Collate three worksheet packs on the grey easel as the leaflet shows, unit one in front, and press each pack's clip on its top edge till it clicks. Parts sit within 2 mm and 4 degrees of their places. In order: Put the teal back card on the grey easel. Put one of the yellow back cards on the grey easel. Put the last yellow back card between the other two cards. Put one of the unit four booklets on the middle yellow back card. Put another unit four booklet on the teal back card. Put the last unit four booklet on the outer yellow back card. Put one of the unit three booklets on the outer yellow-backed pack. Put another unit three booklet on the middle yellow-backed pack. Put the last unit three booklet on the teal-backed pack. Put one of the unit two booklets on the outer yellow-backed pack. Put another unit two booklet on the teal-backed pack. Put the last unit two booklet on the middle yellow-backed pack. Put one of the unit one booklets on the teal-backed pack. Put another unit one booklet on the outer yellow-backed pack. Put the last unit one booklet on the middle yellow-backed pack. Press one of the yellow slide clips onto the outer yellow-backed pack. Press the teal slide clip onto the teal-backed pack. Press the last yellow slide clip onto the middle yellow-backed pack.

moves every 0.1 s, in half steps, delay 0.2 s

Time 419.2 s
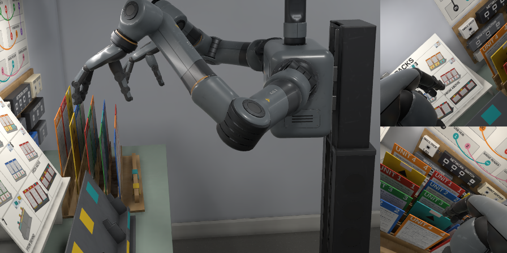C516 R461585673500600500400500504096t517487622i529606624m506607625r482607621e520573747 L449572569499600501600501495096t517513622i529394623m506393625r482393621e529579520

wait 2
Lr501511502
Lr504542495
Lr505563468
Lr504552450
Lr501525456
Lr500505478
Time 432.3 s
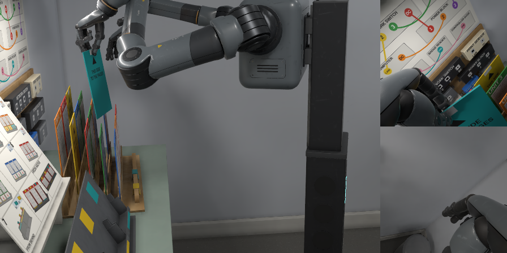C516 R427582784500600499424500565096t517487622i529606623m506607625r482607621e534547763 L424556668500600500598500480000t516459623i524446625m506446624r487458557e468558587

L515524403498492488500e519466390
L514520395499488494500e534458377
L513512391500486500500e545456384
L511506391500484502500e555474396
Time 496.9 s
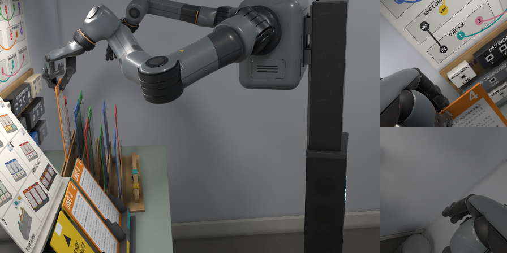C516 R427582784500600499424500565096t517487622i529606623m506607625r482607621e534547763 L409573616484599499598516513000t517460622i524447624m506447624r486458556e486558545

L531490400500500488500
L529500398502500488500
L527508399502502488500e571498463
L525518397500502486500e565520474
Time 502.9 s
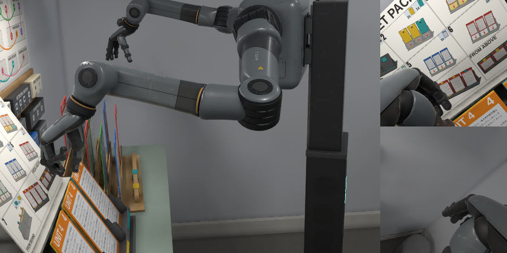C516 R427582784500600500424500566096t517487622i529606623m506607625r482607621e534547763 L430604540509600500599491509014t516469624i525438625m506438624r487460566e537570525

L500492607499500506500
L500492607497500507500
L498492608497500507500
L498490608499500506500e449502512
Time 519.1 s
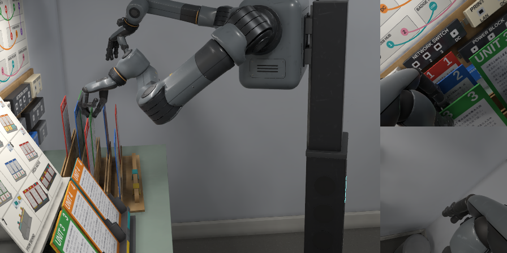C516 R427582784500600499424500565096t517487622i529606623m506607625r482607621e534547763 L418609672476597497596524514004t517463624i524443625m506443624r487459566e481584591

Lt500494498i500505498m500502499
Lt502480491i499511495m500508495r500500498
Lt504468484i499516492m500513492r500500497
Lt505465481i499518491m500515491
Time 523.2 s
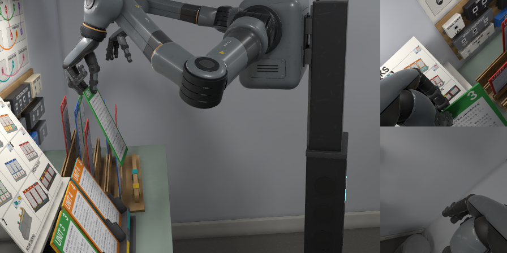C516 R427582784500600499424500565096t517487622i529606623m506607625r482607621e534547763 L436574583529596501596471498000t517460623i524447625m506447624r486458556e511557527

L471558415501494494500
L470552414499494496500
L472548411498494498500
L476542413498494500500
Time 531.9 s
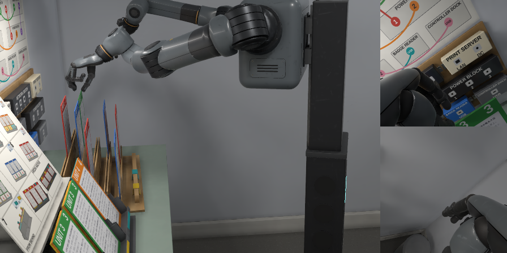C516 R427582784500600499424500565096t517487622i529606623m506607625r482607621e534547763 L402595709475597502596525515014t517469624i525437624m506438624r487460567e479561630

L504538501502502498500
L502528500
L502516500500500500500
L500506500
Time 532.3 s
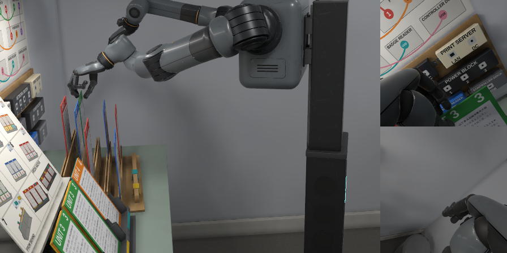C516 R427582784500600499424500565096t517487622i529606623m506607625r482607621e534547763 L403602710475597502596524515014t517469624i525437624m506438624r487460567e481564631

hold
hold
hold
hold
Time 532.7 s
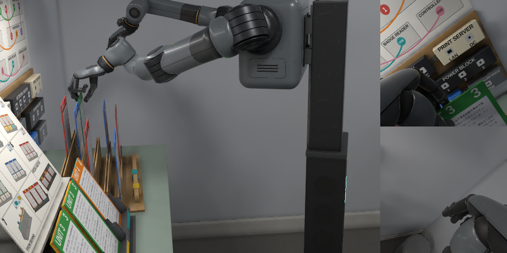C516 R427582784500600499424500565096t517487622i529606623m506607625r482607621e534547763 L403604710475597502596524515014t517469624i525437624m506438624r487460567e481565631

Lt500495500i500504500m500504500
hold
Lt500495500i500504500m500504500
Lt500495500i500504500m500504500
Lt500496500i500504500m500504500
Lt500495500i500504500m500504500
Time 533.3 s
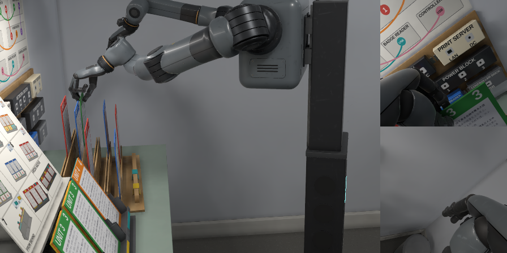C516 R427582784500600499424500565096t517487622i529606623m506607625r482607621e534547763 L403604710475597502596524515004t517463624i525442624m506443624r487460567e481565631

Lt500501500i500505500m500499500
Lt501494498i500502499m500503499
Lt502480492i499508496m500509495r500500498
Lt504468484i499514493m500515492r500500497
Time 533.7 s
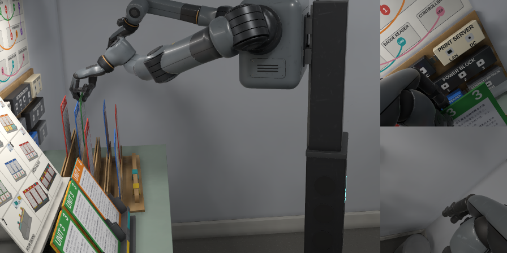C516 R427582784500600500424500565096t517487622i529606623m506607625r482607621e534547763 L403604710475597502596524515001t517462624i524445625m506444625r487460567e481565631

Lt505466482i499517492m500516491
Lr500500497
L502494500r500500497
L502486500
L502472500500500498500r500500497
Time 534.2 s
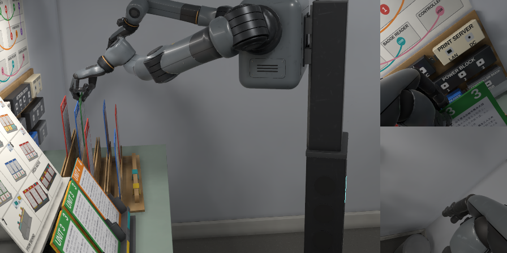C516 R427582784500600499424500565096t517487622i529606623m506607625r482607621e534547763 L403604710475597502596524515000t516458623i524445624m506445624r487460564e481565631

L502454502499500496500
L504434499499500496500e483470495
L512418496r500499497
L520412483501498496500
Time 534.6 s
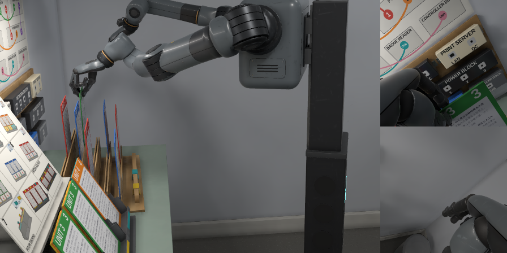C516 R427582784500600499424500565096t517487622i529606623m506607625r482607621e534547763 L404597710477597502596522515000t516458623i524445624m506445624r487459560e479561630

L529414463500496490500
L531422441502498486500e469488444
L530438420502500484500r500499499e464490425
L524456405501502482500e471502417
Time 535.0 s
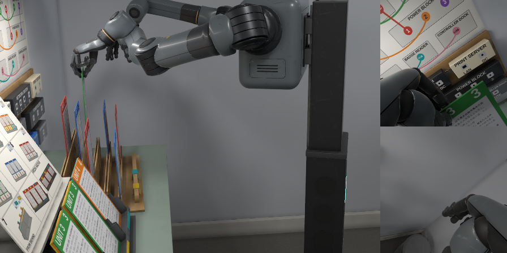C516 R427582784500600499424500565096t517487622i529606623m506607625r482607621e534547763 L409578705482598503597517516000t516458623i524445624m506445624r487459557e473557622

L518470396501502482500
L514480395500504484500
L514488393500506486500
L514494393500506488500
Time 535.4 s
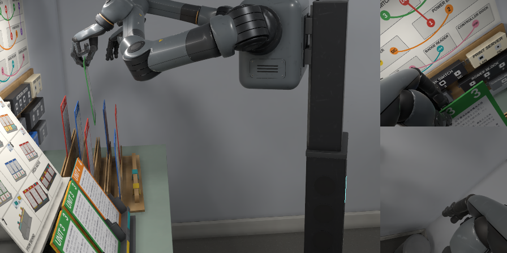C516 R427582784500600499424500565096t517487622i529606623m506607625r482607621e534547763 L414569687492600505599507515000t516458623i524445624m506446624r486458556e469559608

L511500391500504490500
L511504391500504490500e515520413
L513508391498504490500e520516410
L515512390498502490500e525500397
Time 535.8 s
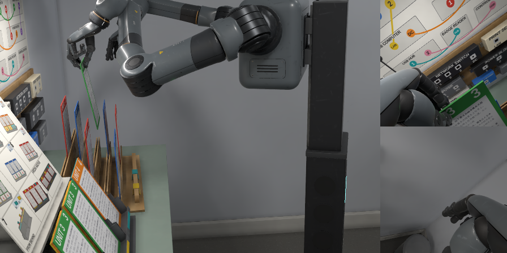C516 R427582784500600499424500565096t517487622i529606623m506607625r482607621e534547763 L417567663500600506599500510000t516458623i524445624m506446624r486458556e470566589

L515514390500502490500e530476380
L513516391500502490500e540462376
L514520393500502490500e549474395
L512522395500500488500e554490415
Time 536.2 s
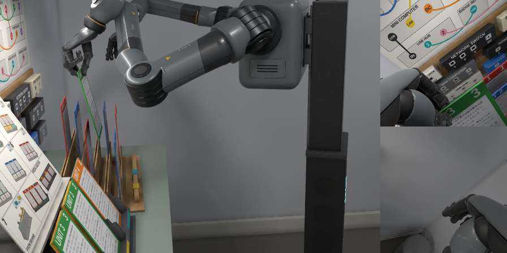C516 R427582784500600499424500565096t517487622i529606623m506607625r482607621e534547763 L420570637507600506599493507000t516459623i524445624m506446624r486458556e478563559

L510526397502500484500t506469483e556500431
L504532398501502482500
L501538401501502480500
L497546401501500480500
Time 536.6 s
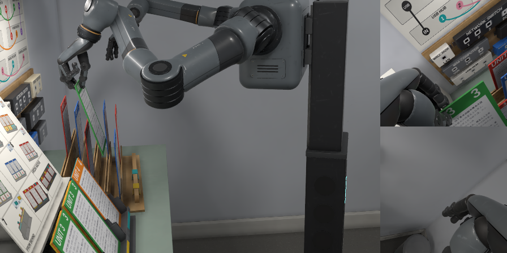C516 R427582784500600499424500565096t517487622i529606623m506607625r482607621e534547763 L423574616515599507599485507000t516459623i524445624m506446624r486458556e487562546

L496554406501500482500
L493558414502498484500
L491558427500498488500
L491554443501498492500
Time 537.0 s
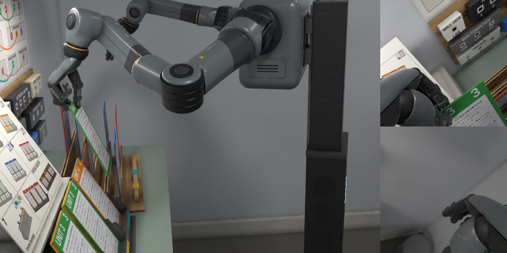C516 R427582784500600499424500565096t517487622i529606623m506607625r482607621e534547763 L423585595529595508595471505000t517459623i524445624m506446624r486458556e498562536

L491544457
L493532471
L497522482498498500500
L499512492
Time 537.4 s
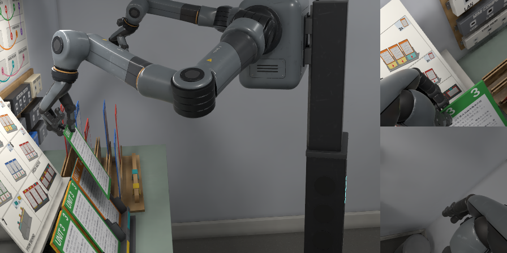C516 R427582784500600499424500565096t517487622i529606623m506607625r482607621e534547763 L421596581535593510593464506000t517459623i524445624m506446624r486458556e504564534

hold
hold
hold
hold
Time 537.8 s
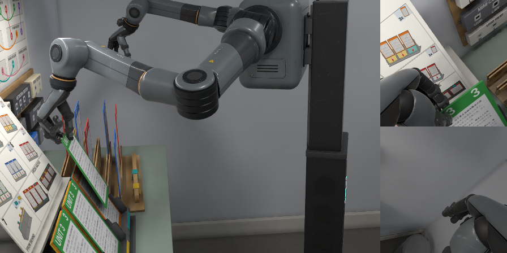C516 R427582784500600500424500565096t517487622i529606623m506607625r482607621e534547763 L420599579535593509593464507000t517459623i524445624m506446624r486458556e505565533

hold
L502498500
hold
L502498500
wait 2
L504508499502502502500
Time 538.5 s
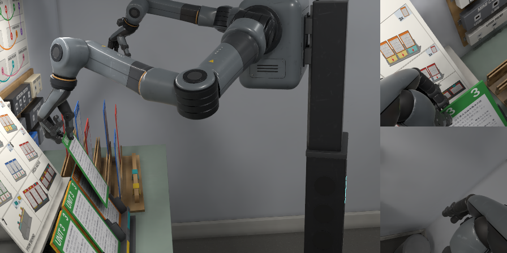C516 R427582784500600500424500565096t517487622i529606623m506607625r482607621e534547763 L420599579535593509593464507000t517459623i524445624m506446624r486458556e505565533

L510520500503502506500
L523534503502502510500
L535544505500502514500t506469484i499518492
L543550505498502516500
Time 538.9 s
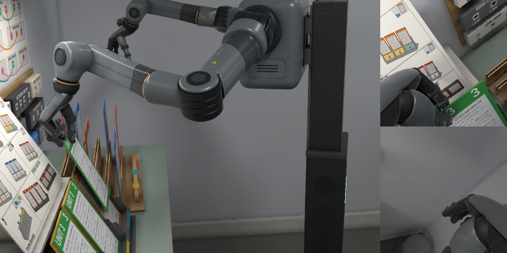C516 R427582784500600499424500565096t517487622i529606623m506607625r482607621e534547763 L422604579531595510595468505000t517459623i524445624m506446624r486458556e509567531

L545548505498500516500
L539544506500500510500
L527538504501500504500
L512528502
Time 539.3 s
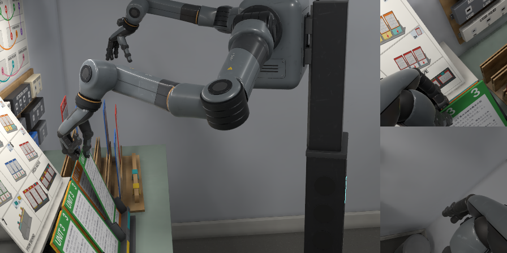C516 R427582784500600499424500565096t517487622i529606623m506607625r482607621e534547763 L430613580521597509598479506000t517459623i524445624m506446624r486458556e520570529

L506518501
hold
hold
hold
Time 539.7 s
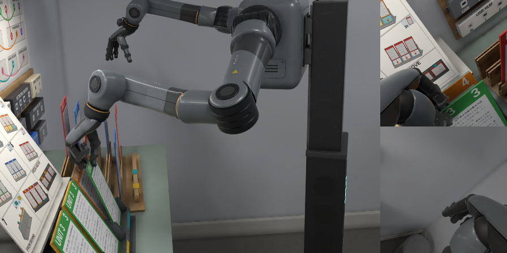C516 R427582784500600499424500565096t517487622i529606623m506607625r482607621e534547763 L433618580520598509598479506000t517459623i524445624m506446624r486458556e524572528

L502498500t503483493i499509496m500508496
L502498502t499500500i500501500m500501500
L504496501t500501500i500499500m500499500
L504494499t500501500i500498500m500498500
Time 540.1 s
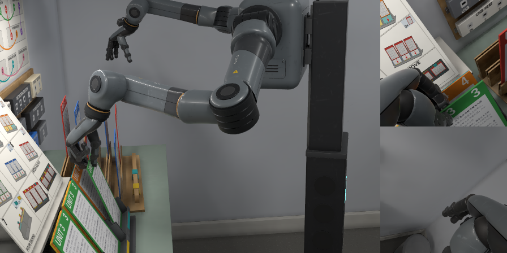C516 R427582784500600500424500565096t517487622i529606623m506607625r482607621e534547763 L433618580520598509598479506000t517460623i524445624m506446624r486458556e525572528

L498492498t500501500i500498500m500498500
L488490500t500502500i500497500m500497500
L477486497t500506500i501494500m500494500r500501504
L471482496r500502506
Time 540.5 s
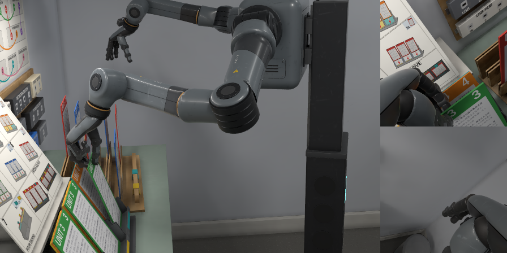C516 R427582784500600500424500565096t517487622i529606623m506607625r482607621e534547763 L433616580520598509598479506003t517463624i524442625m506443624r486458556e524572528

L467470499500500502500r500502508
L468458503498500502500t500502500i500499500
L481454519495500505500i500501500r500500504
L496458541493500509500i500501500
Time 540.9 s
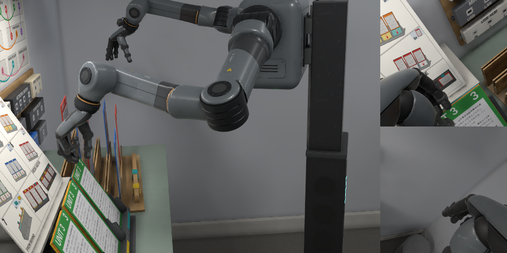C516 R427582784500600500424500565096t517487622i529606623m506607625r482607621e534547763 L427611580519598509598480506014t517468624i525437624m506438624r487460563e520571529

L510464567490500516500r500500502
L524470587487500518500
L529472599485498521500
L530472603485498521500
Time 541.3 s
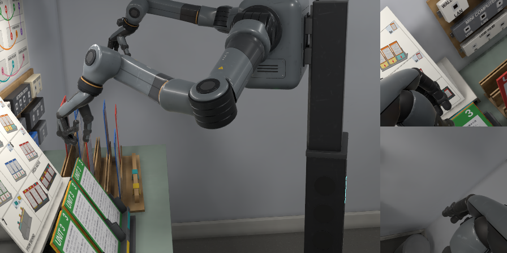C516 R427582784500600500424500565096t517487622i529606623m506607625r482607621e534547763 L427602593509600501599491507014t517468624i525438624m506438624r487460567e512570532

L534474604483500521500
L538480603483500521500e432518559
L542490603485498521500e436524569
L548500598487498520500e444528580
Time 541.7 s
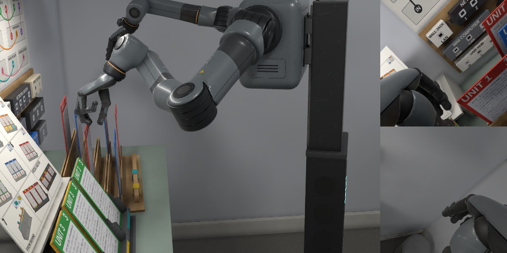C516 R427582784500600500424500566096t517487622i529606623m506607625r482607621e534547763 L433597613495599489599506508014t517468624i525438624m506438624r487460567e502573539

L552512585488500516500e459530575
L551526567490500512500e474528565
L534538551493500507500
L514544540497500505500
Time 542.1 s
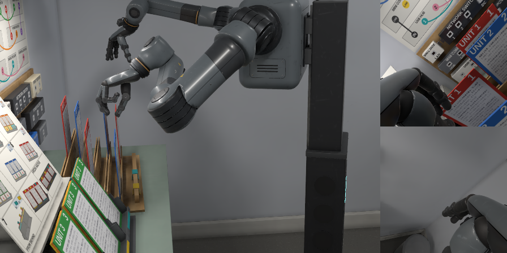C516 R427582784500600500424500566096t517487622i529606623m506607625r482607621e534547763 L443598633481596480597521508014t517468624i525438624m506438624r487460567e490579555

L497546533
L484540529500502500500
L483528521
L490516512
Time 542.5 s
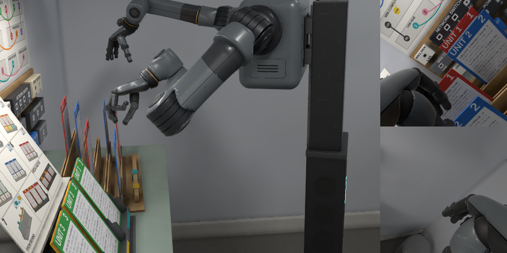C516 R427582784500600500424500565096t517487622i529606623m506607625r482607621e534547763 L445608642478595477597524508014t517468624i525438624m506438624r487460567e488584566

L496508503
hold
hold
hold
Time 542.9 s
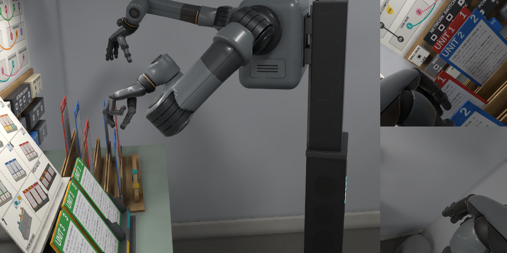C516 R427582784500600500424500565096t517487622i529606623m506607625r482607621e534547763 L443610644478595477597524508014t517468624i525438624m506438624r487460567e488585567

L496506499
L491514497
L493528497
L496538499e503502495
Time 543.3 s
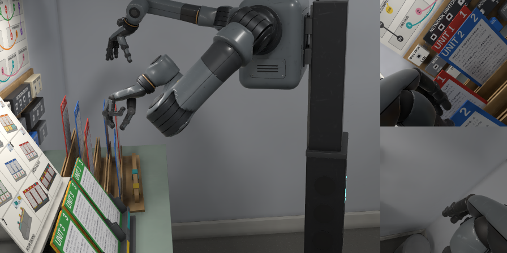C516 R427582784500600499424500565096t517487622i529606623m506607625r482607621e534547763 L442612643478595477597524508014t517468624i525438624m506438624r487460567e488585567

L500532500
L500518500
L502508500
L500502500
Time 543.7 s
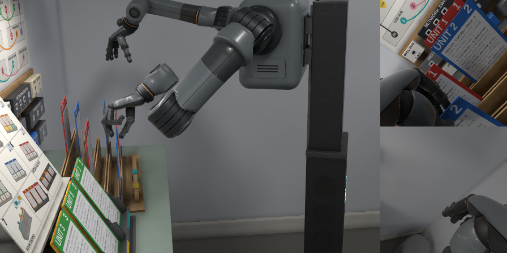C516 R427582784500600500424500565096t517487622i529606623m506607625r482607621e534547763 L442618643478595477597524508014t517468624i525438624m506438624r487460567e489585566

hold
hold
Lt500498500i500502500m500501500
Lt500495500i500504500m500504500
Li500504500
